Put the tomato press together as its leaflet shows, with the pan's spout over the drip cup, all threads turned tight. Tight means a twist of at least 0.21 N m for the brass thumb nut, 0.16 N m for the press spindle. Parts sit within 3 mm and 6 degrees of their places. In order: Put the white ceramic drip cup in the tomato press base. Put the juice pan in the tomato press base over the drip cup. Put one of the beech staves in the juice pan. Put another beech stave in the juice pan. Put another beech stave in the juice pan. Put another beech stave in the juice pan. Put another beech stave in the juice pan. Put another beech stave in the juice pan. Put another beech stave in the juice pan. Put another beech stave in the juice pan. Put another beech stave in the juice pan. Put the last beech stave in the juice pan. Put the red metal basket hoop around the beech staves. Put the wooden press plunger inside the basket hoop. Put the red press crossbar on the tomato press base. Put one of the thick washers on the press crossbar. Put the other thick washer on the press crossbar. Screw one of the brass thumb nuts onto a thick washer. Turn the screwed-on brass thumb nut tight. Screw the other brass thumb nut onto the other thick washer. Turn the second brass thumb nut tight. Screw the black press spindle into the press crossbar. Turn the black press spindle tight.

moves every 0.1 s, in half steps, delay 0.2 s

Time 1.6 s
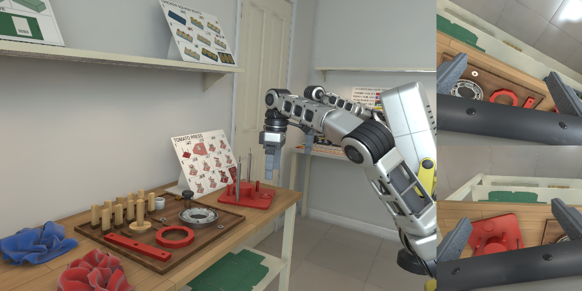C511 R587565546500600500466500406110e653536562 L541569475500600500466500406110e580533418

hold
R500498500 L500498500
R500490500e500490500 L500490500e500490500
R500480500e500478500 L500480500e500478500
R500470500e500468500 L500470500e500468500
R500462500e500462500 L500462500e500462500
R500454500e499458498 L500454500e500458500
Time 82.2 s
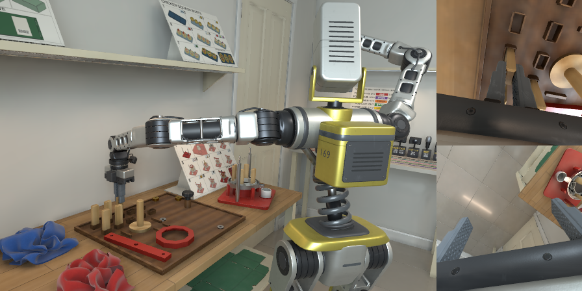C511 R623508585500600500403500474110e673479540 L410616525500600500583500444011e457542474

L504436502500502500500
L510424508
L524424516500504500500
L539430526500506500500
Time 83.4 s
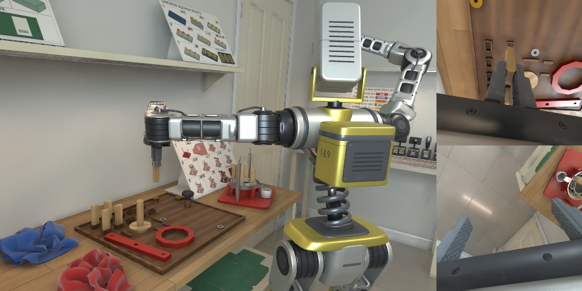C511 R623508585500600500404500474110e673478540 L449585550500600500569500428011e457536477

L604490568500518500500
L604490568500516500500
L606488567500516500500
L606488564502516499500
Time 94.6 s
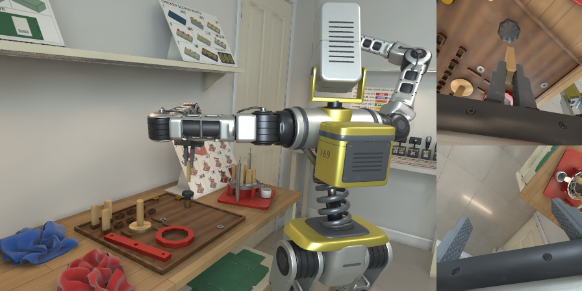C511 R623508585500600500403500474110e673479540 L476585556500600500600500494011e458538487

L595480580500456500500e534494603
L595480580502456499500
L595480580502456499500
L594482579500458500500
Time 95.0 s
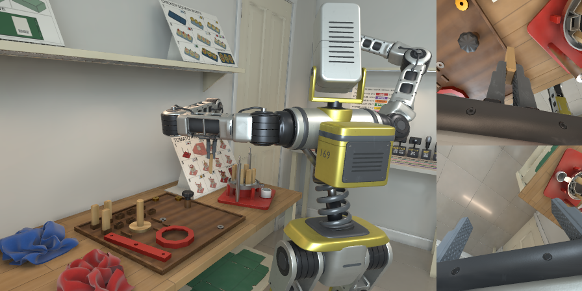C511 R623508585500600500403500474110e673479540 L498581574500600500596500527011e466537511

L586486572500462500500
L572490562503466501500
L551502542503476501500
L529512525500486500500
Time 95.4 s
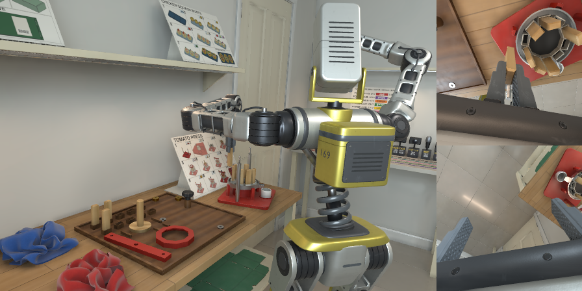C511 R623508585500600500403500474110e673479540 L517578590500600500584500554011e480535529

L512510512
hold
L500500500
hold
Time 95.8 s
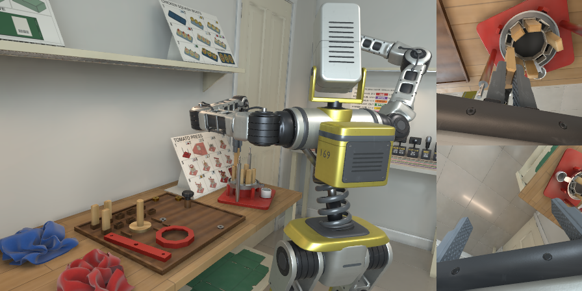C511 R623508585500600500404500474110e673479540 L521579593500600500581500559011e484535532

L500504500
L500518500
L499534498
L499546498
L500550500
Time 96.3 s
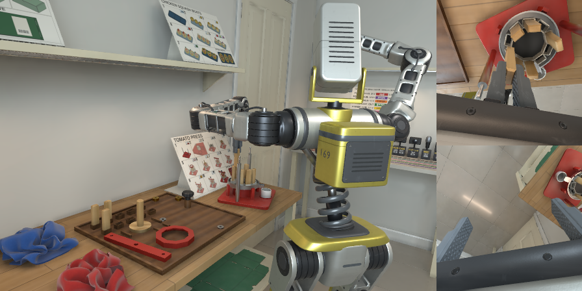C511 R623508585500600500403500474110e673479540 L521582593500600499581500559011e484537532

L500552500
L500552500
L498542501
L500532500
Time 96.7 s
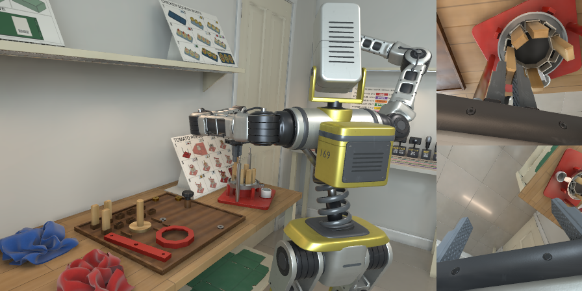C511 R623508585500600500403500474110e673479540 L521593593500600499581500559011e484543532

L500524500
L500524500
L500522500
L502518499
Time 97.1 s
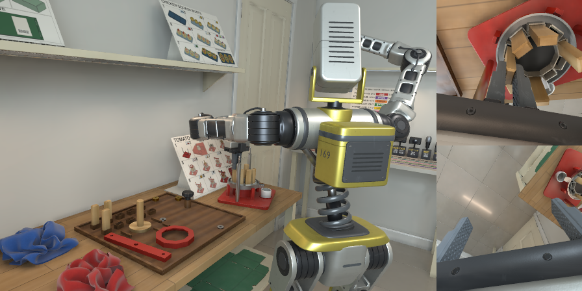C511 R623508585500600500403500474110e673479540 L521601593500600500581500559011e484545531

L500510500
L500504500
hold
hold
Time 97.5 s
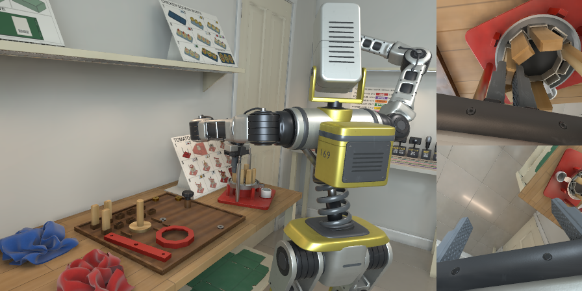C511 R623508585500600500403500474110e673479540 L521603593500600500581500559011e484546531

L500500500
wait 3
L500500500500500500510
L500500500500500500509
hold
